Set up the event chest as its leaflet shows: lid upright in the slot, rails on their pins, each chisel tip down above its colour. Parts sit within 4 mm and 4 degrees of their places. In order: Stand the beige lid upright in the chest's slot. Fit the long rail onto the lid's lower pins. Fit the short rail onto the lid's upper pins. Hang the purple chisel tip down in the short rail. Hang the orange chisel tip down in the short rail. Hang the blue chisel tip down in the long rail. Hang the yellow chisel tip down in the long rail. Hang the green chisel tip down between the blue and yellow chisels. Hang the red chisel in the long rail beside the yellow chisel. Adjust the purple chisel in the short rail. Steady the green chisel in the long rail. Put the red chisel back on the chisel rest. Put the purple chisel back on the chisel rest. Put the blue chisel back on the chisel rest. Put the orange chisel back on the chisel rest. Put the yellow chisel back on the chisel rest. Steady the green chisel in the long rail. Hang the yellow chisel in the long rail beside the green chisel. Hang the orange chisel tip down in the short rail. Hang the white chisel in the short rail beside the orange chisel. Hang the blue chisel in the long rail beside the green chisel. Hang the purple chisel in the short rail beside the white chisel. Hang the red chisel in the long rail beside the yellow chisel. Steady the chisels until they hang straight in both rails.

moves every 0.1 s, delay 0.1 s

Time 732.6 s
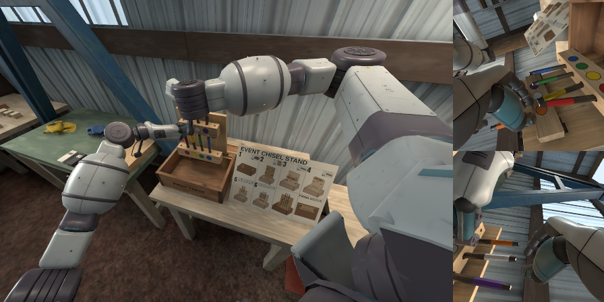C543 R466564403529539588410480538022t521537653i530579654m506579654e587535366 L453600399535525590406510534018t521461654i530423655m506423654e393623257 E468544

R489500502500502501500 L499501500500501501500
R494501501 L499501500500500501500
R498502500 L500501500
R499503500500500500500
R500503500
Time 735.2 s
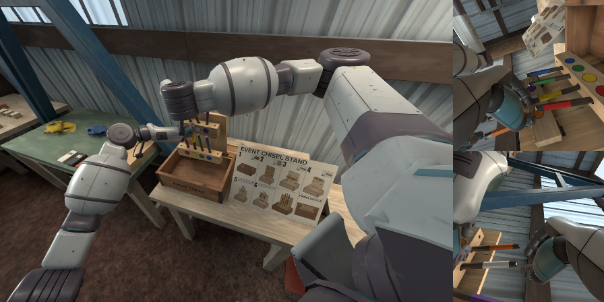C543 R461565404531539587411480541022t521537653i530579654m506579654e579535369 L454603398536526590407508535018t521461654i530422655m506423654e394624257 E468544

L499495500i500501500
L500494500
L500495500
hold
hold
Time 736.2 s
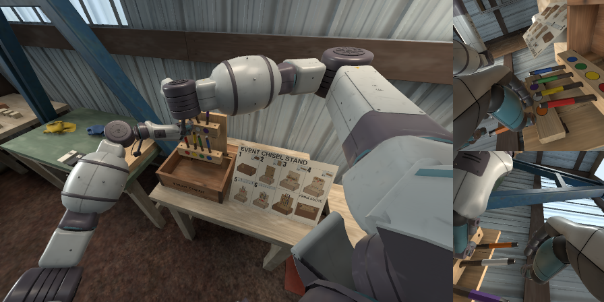C543 R463564403530539587410480540022t521537653i530579654m506579654e581535368 L453600398536526590407508535018t521461654i530423655m506423654e393623258 E468544

R527500491500496497500 L493501498
R529501490500495497500 L492502498
R531501490500495497500 L490502498
R531501489500495497500 L490502498
R528501490500495497500e536500482 L491501498
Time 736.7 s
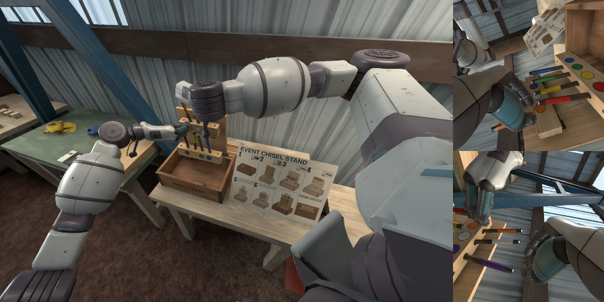C543 R477564398524538589406484532022t521537653i530579654m506579654e598535362 L449600397536526589407508536018t521461654i530423655m506423654e391622256 E468544

R523501491500496498500e531500484 L492501498
R517501494500497498500e522501487 L494501499
R511501497e514502491 L496501500
R505503499e507501496 L499502500
R502507500500500500500 L500504500
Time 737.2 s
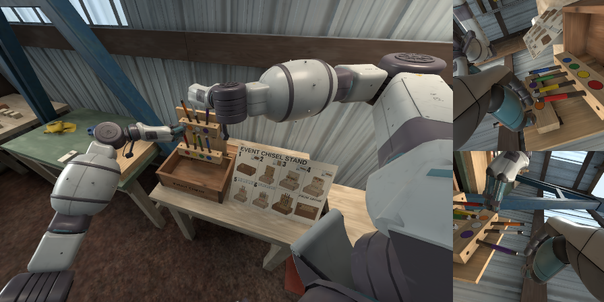C543 R486564395520537591404487526022t521537653i530579654m506579654e612536355 L445601397536526590407508536018t521461654i530423655m506423654e390622256 E468544

hold
hold
hold
hold
hold
hold
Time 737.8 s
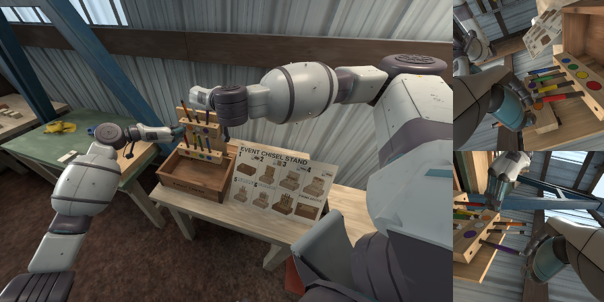C543 R486566395520536591404487526022t521537653i530579654m506579654e613536354 L446601396536526590407508536018t521461654i530423655m506423654e390622255 E468544

R501501504 L500502500
R502502506
R503503507 L500503500
R502504505 L500502500
R501505503 L500504500
R500505502 L501504501
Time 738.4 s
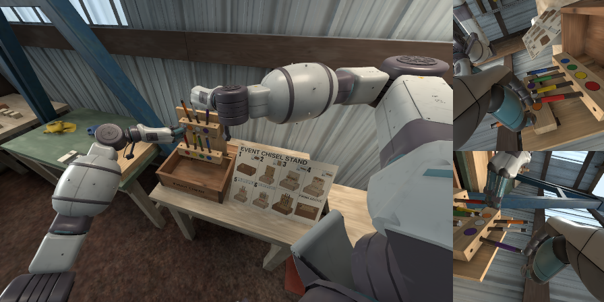C543 R487567397520536591404487526022t521537653i530579654m506579654e614537353 L446602396536526590407508536018t521461654i530423655m506423654e390623255 E468544

R501503505 L504503504
R503502509i500500501 L508501507
R504502513 L510501509
R503502513 L509501510
R502502509 L505501508i501500500
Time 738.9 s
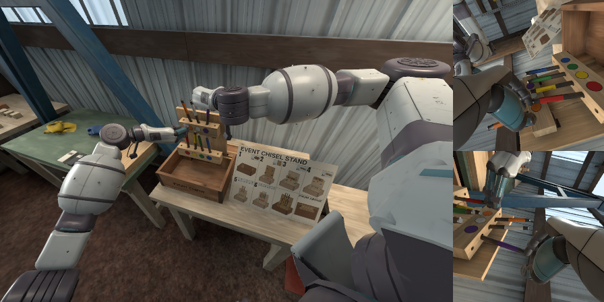C543 R488568400520536591404487526022t521537653i529579655m506579654e615538353 L448603399537526589407508536018t521461654i529423655m506423654e392623257 E468544

Ri501500500
hold
hold
R500500502 L499499501
R500497502 L500497501
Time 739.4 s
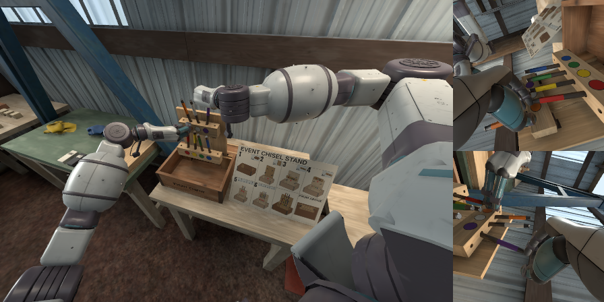C543 R489568402520536591404487526022t521537653i530579655m506579654e616538353 L450603400537526589407508536018t521461654i530422655m506423654e393623259 E468544

R500494501 L499494501
R500493500 L499492500i500500499
R500494499
Li499500500
L500500500
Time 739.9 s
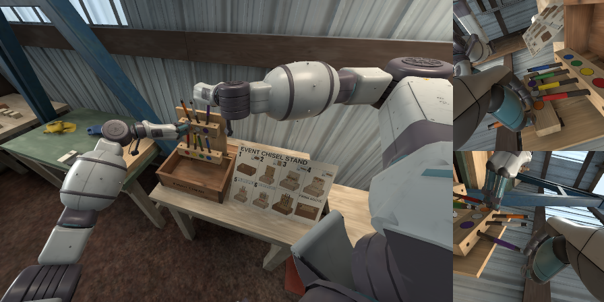C543 R489565402520537591404487526022t521537653i530579655m506579654e616537352 L450601400536526589407508536018t521461654i530423654m506423654e393622259 E468544

hold
hold
hold
R497496500 L502496499m500499501
R493493500 L505492497
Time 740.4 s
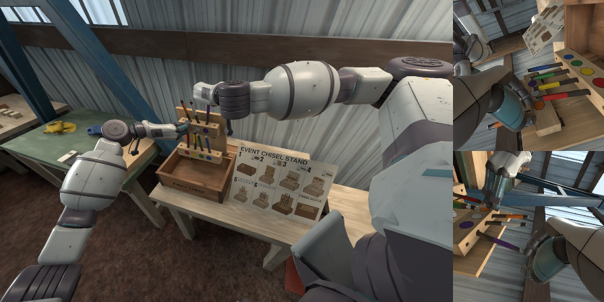C543 R489565402520536591404487526022t521537653i530579655m506579654e616537352 L450601400536526590407508536018t521461654i529423654m506423654e393622259 E468544

R488492500500501500500e484492509 L509492495500500499500
R484496500499502500500e479492512 L511496493499500498500t500501500i500499500e498501496
R478499500499502501500e473494515 L515500491499500498500
R474499501500502502500 L516499489499499498500m500499500
R472502501500503501500 L520503487499500498500
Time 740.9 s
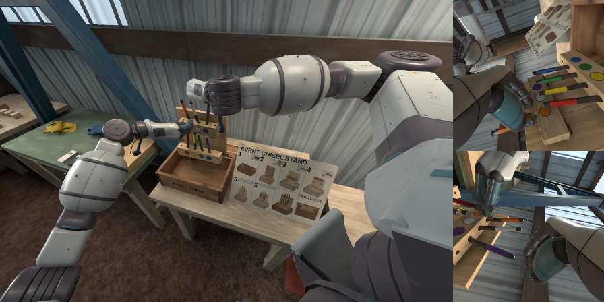C543 R482563402522537590405486528022t521537653i530579655m506579654e608534357 L454598397536526589407510535019t521462654i529422654m506422655e392622258 E468544

R472501500499503501500 L520501487499500498500
R471501500499503501500 L521500488499500497500
R471502500499502501500 L520502488499499497500
R473502500500502501500e467496511 L519502489
R476500500500502501500 L517501489499500498500t500501500i500499500
